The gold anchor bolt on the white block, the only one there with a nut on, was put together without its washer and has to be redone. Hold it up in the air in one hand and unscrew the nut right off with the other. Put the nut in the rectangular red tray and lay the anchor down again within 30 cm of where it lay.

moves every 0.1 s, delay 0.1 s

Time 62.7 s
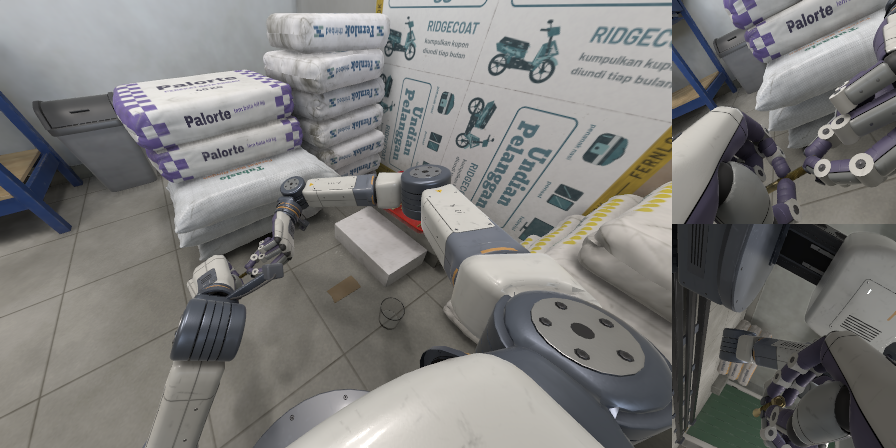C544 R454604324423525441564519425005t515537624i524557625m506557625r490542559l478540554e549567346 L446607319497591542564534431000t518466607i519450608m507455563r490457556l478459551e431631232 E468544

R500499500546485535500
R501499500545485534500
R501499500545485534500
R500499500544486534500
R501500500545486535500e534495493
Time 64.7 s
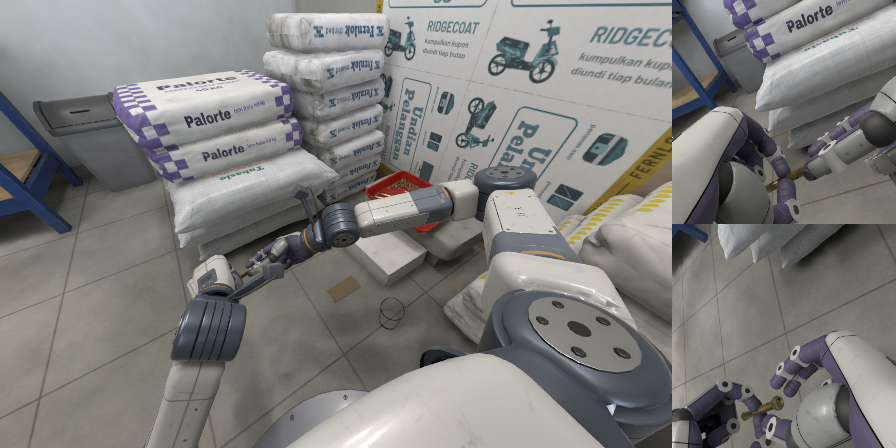C544 R455604324423525441471569567024t515527625i524567625m506567626r490542562l478540556e581564339 L446608319497591542564534431000t518466607i519450608m507455563r490457556l478459551e431631232 E468544

R499500500461513469500r500500502
R500500500456514466500r500500502l501500502
R500500499455514465500
R500500499455514465500
R499499500455514465500r500499501l500499501
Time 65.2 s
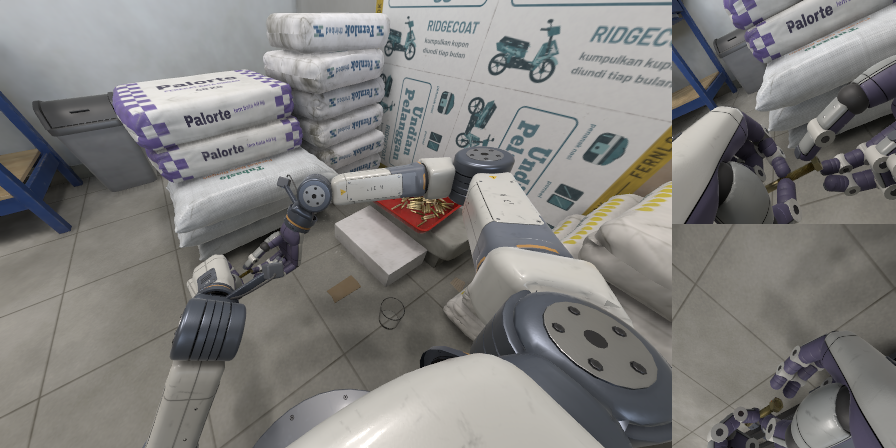C544 R455604323423525441529596503024t515527625i524566625m506566626r490542565l479540559e567558345 L446607319497591542564534431000t518466607i519450608m507455563r490457556l478459551e431631232 E468544

R500500500455514465500e467505506
R500500500455514465500r500499501
R499500500455515465500
R499501500455515466500l501500500e474515501
R500501500455515466500
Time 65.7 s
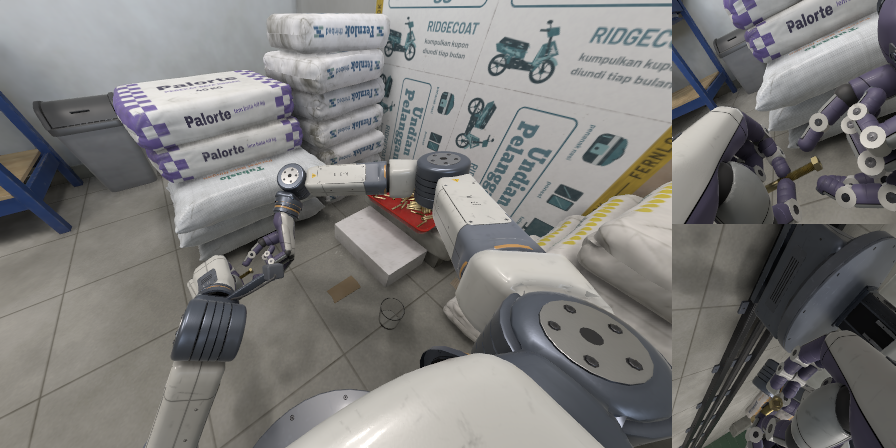C544 R455604323423526441563547438024t515527625i524566625m506566626r490540566l478539560e554562347 L446608319497591542564534431000t518466607i519450608m507455563r490457556l478459551e431631232 E468544

R500500500455515466500
R500500499455514466500
R500500500456514466500
R500501500455515466500e508520495
R500501500456515466500
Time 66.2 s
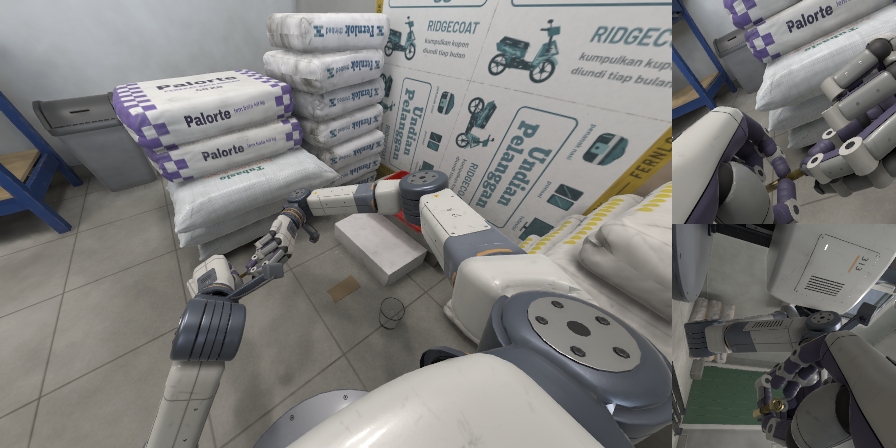C544 R455604323423525441540446426024t515527625i524566625m506566626r490540566l479539559e549574345 L446607319497591542564534431000t518466607i519450608m507455563r490457556l478459551e431631232 E468544

R500501499455515466500
R500500500455515465500
R501500500455515465500e534505494
R500499500456515466500
R500500500456515466500
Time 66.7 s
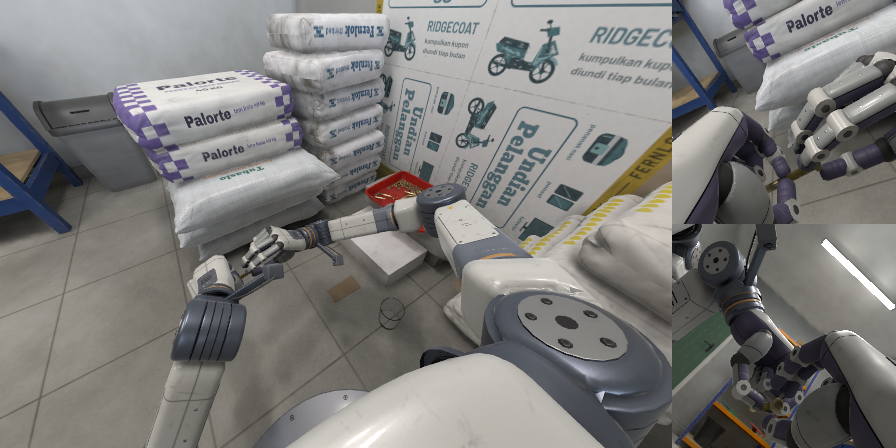C544 R455604323424525441485404479024t515527625i524566625m506566626r490540566l479539559e559578343 L446608319497591542564534431000t518466607i519450608m507455563r490457556l478459551e431631232 E468544

R501500500456515466500e538492492
R501500500456515465500
R501500499457515466500
R500500499464512472500
R500500499474509479500e516493495
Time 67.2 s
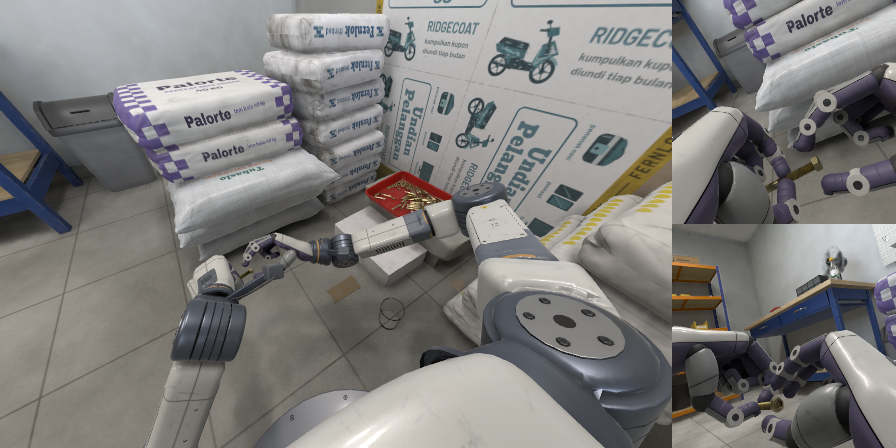C544 R455605323423525441438446557024t515527625i524566625m506566626r490540566l479539559e579574338 L446608319497591542564534431000t518466607i519450608m507455563r490457556l478459551e431631232 E468544

R500500500486505488500
hold
hold
Rt500506500i500495500m500494500
hold
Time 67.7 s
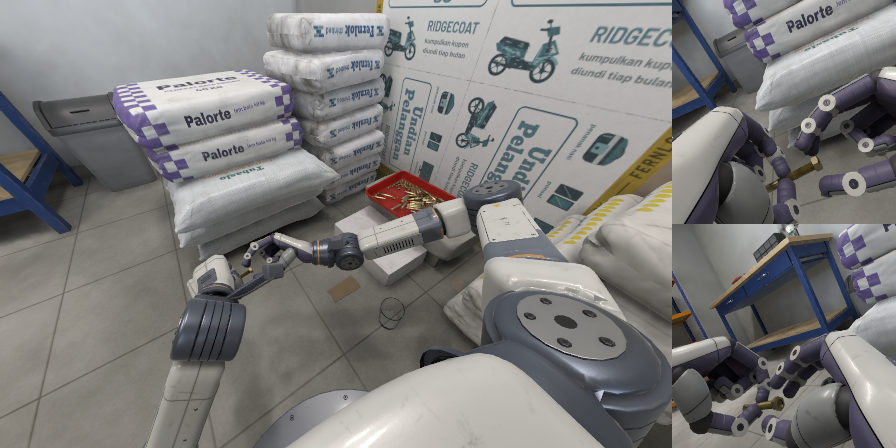C544 R455604323423525441436460566022t515528625i524566625m506565626r490540566l479539559e582573337 L446607319497591542564534431000t518466607i519450608m507455563r490457556l478459551e431631232 E468544

Rt500506500i500495500m500494500
Rt500505500i500494500m500494500
Rt500505500i500495500m500494500
Rt499505500i500494500m500494500
Rt499501499i500494499m500498499
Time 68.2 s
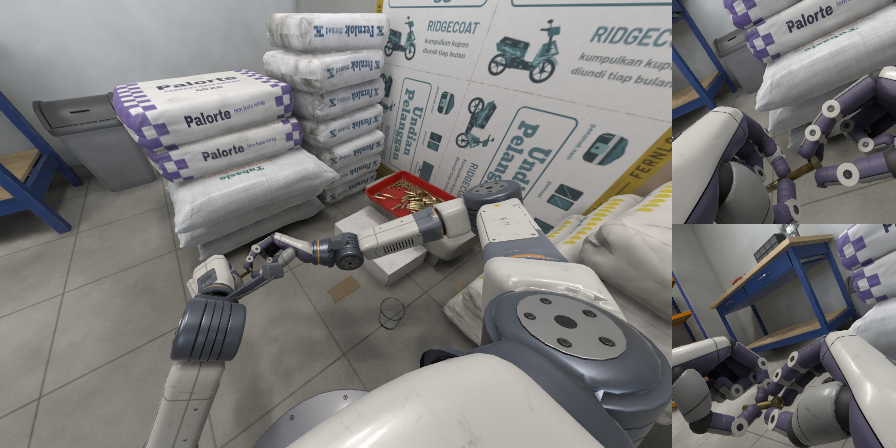C544 R455604323423525441436460566007t516535625i524558626m506557626r490540566l479539559e582573337 L446607319497591542564534431000t518466607i519450608m507455563r490457556l478459551e431631232 E468544

Rt500505498i499498499m500498498
Rt501509497i499498499m500496498r500500498l500500498
Rt501508498i499500500m500497499r500500497
Ri499498499l500500497
Rt500505499r500500497
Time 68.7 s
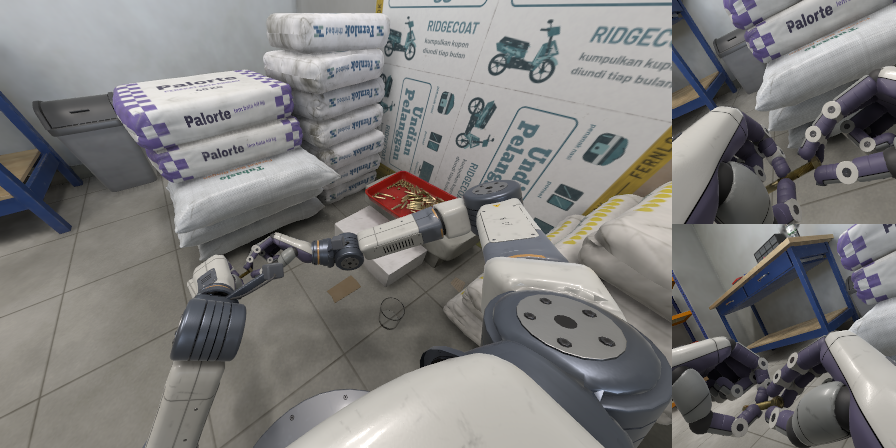C544 R455604323423525441436460566005t516536625i524558626m507556626r490540563l479539557e581573337 L446607319497591542564534431000t518466607i519450608m507455563r490457556l478459551e431631232 E468544

Rl500501498
Rr500501498
hold
hold
R500499500509497507500
R500499500520494516500
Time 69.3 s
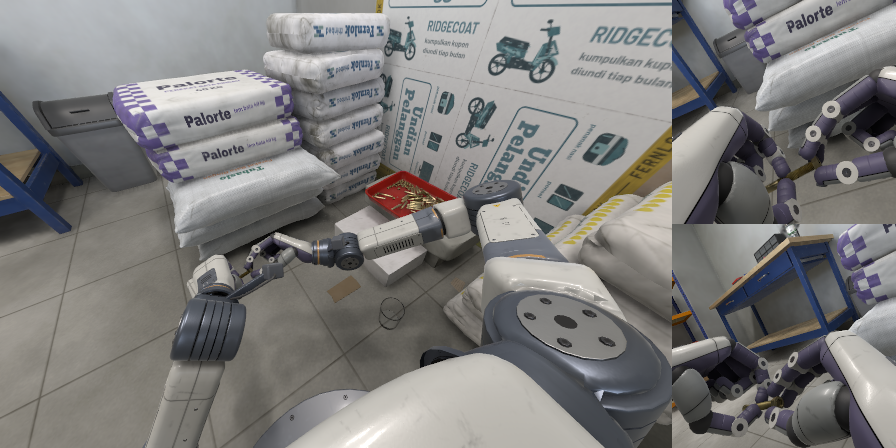C544 R455604323423525441437456564006t516535625i524557625m507556626r490541561l478540555e581573337 L446607319497591542564534431000t518466607i519450608m507455563r490457556l478459551e431631232 E468544

R500500500532489525500
R500500500540487531500
R500500500544485534500t500507498l501500499e466510509
R500500500545485535500i500497499r500500499
R499499500544485535500e460504509
